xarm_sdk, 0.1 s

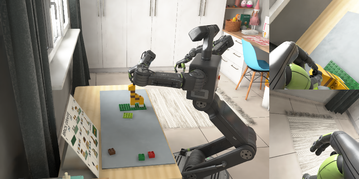R 301 -557 90, 0 2 -100, 97 -24 -1, 50, tips 15 14 124, 24 79 125, 6 79 126, -10 40 66, -21 39 60. L 480 90 210, 1 0 -100, -98 -22 -1, 3, tips 16 -34 123, 16 -60 125, 6 -45 63, -10 -42 56, -22 -42 51. Base. Camera -180 1697 911, 34 -85 -40, -92 -38 1
right.set_servo_cartesian([300.7, -556.8, 89.8, -179.7, -1.2, 75.9])
right.set_gripper_position(439)
right.move_thumb(15.2, 14.4, 123.9)
right.move_index(23.7, 78.7, 125.3)
right.move_middle(6.1, 79.3, 125.6)
right.move_ring(-9.9, 40.4, 65.9)
right.move_little(-20.9, 39.0, 59.7)
left.set_servo_cartesian([479.6, 89.7, 209.7, -179.4, -0.1, -77.3])
left.set_gripper_position(27)
left.move_thumb(16.0, -34.3, 123.2)
left.move_index(15.8, -59.7, 124.6)
left.move_middle(6.4, -45.1, 63.0)
left.move_ring(-10.2, -42.4, 55.7)
left.move_little(-21.8, -41.7, 50.8)
base.move(0.0, 0.0, 0.0)

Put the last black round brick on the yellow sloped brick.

right.set_servo_cartesian([300.8, -556.6, 89.9, -179.8, -1.2, 75.9])
right.set_gripper_position(436)
right.move_thumb(15.4, 14.5, 123.9)
right.move_index(23.6, 78.9, 125.3)
right.move_ring(-10.0, 40.5, 66.1)
right.move_little(-20.6, 39.0, 59.7)
left.set_servo_cartesian([477.8, 89.6, 209.1, -179.4, -0.1, -77.3])
left.set_gripper_position(0)
left.move_thumb(17.9, -45.2, 119.4)
left.move_index(17.5, -48.6, 120.9)
left.move_middle(6.4, -45.2, 63.0)
left.move_ring(-10.3, -42.8, 55.2)
left.move_little(-21.4, -41.5, 51.3)
